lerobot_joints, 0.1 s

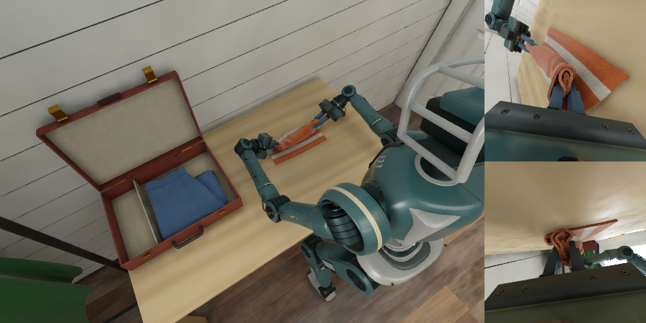R joints 37 10 0 58 68 -96 92, 550 -128 34, 1 86 -51, -100 1 -1, 17. L joints 36 13 -11 64 73 -91 -155, 540 101 37, -1 -83 -55, -27 54 -80, 10. Torso joints 390. Base. Camera -37 514 1006, 51 -20 -84, -49 -87 -9
{"right_j1.pos": 36.7, "right_j2.pos": 9.6, "right_j3.pos": -0.4, "right_j4.pos": 58.0, "right_j5.pos": 67.9, "right_j6.pos": -96.0, "right_j7.pos": 92.0, "right_grip.pos": 15, "left_j1.pos": 35.6, "left_j2.pos": 12.5, "left_j3.pos": -11.3, "left_j4.pos": 64.4, "left_j5.pos": 72.9, "left_j6.pos": -91.1, "left_j7.pos": -155.3, "left_grip.pos": 9, "t1.pos": 389.8, "forward.pos": 0.0, "left.pos": 0.0, "turn_left.pos": 0.0}

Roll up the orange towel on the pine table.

{"right_j1.pos": 36.9, "right_j2.pos": 9.6, "right_j3.pos": -0.4, "right_j4.pos": 57.4, "right_j5.pos": 67.9, "right_j6.pos": -96.0, "right_j7.pos": 91.7, "right_grip.pos": 11, "left_j1.pos": 35.7, "left_j2.pos": 12.5, "left_j3.pos": -11.4, "left_j4.pos": 64.4, "left_j5.pos": 72.8, "left_j6.pos": -91.2, "left_j7.pos": -155.2, "left_grip.pos": 7, "t1.pos": 389.6, "forward.pos": -0.1, "left.pos": 0.2, "turn_left.pos": 0.0}
